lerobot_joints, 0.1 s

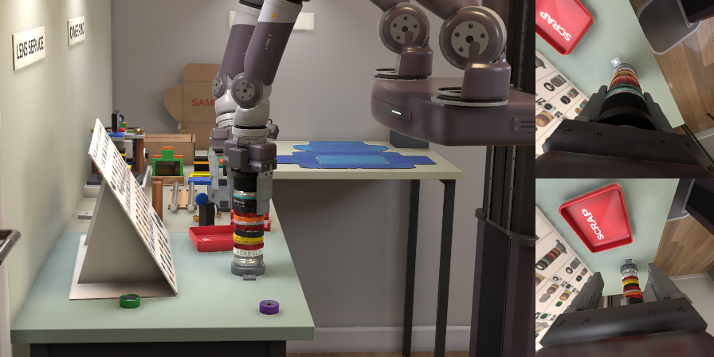R joints 14 38 42 84 53 36 -154, 417 -171 135, 0 48 -87, -100 -1 0, 78. L joints -28 44 26 89 1 20 69, 416 -3 135, 0 -1 -100, -67 75 -1, 60. Torso joints 863. Base. Camera 672 1644 542, -17 -96 -21, -99 17 2
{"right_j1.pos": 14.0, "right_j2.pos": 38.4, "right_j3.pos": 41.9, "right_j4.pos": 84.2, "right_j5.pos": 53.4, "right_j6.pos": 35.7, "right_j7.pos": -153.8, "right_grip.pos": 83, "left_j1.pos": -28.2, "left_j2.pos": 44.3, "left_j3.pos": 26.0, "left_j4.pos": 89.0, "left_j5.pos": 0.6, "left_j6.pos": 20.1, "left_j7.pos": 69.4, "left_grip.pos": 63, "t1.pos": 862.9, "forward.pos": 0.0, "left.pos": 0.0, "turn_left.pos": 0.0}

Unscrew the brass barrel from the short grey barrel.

{"right_j1.pos": 14.0, "right_j2.pos": 38.4, "right_j3.pos": 41.9, "right_j4.pos": 84.2, "right_j5.pos": 53.4, "right_j6.pos": 35.7, "right_j7.pos": -153.8, "right_grip.pos": 83, "left_j1.pos": -28.2, "left_j2.pos": 44.2, "left_j3.pos": 26.2, "left_j4.pos": 89.0, "left_j5.pos": 0.0, "left_j6.pos": 20.1, "left_j7.pos": 99.0, "left_grip.pos": 53, "t1.pos": 862.9, "forward.pos": 0.0, "left.pos": 0.1, "turn_left.pos": 0.0}
